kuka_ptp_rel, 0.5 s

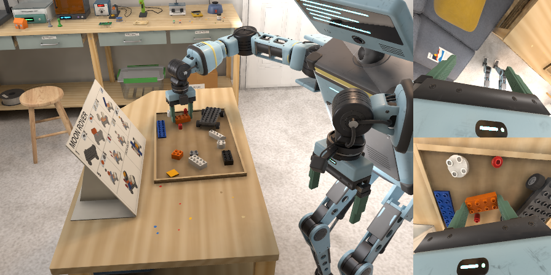R joints 124 79 -107 86 -88 79 -78, 466 -565 853, 0 1 -100, -100 8 0, 63. L joints -16 134 56 99 120 -88 43, 497 283 1080, 0 0 -100, 0 -100 0, 110. Torso joints 387. Camera 1013 702 1628, -39 -75 -54, -88 47 -2

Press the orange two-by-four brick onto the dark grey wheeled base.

R: PTP_REL {A1 3.06, A2 9.03, A3 4.47, A4 15.32, A5 -2.57, A6 7.46, A7 -18.93}
R: GRIP(53.0)
L: PTP_REL {A1 -0.05, A2 0.08, A3 0.01, A4 -0.08, A5 0.01, A6 0.00, A7 -0.01}
